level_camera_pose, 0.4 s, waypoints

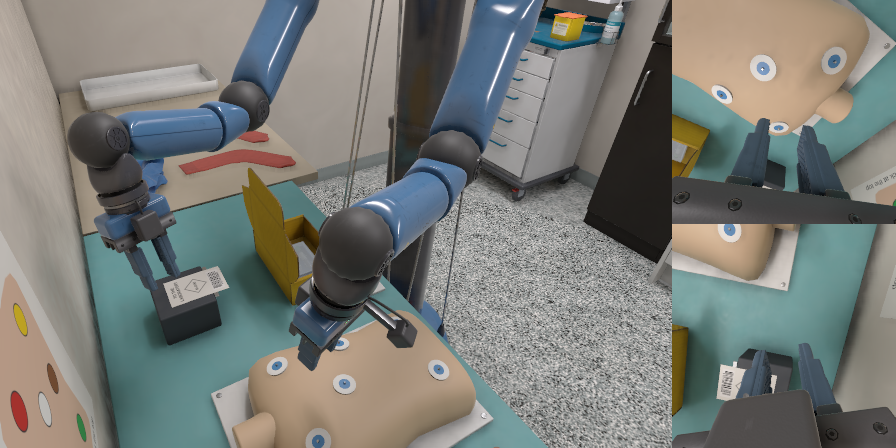R -277 478 525, 20 97 -16, -63 1 -78, 30. L -23 497 396, -20 96 17, -63 1 -78, 30. Base. Camera 706, 0 58 81, 100 0 0
R431620381520597484437501422030 L494624349480596517437501422030 B500500500

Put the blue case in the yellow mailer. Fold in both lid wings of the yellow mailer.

R431618383521596483436500423030 L495623351479597516436499423030 B407525406
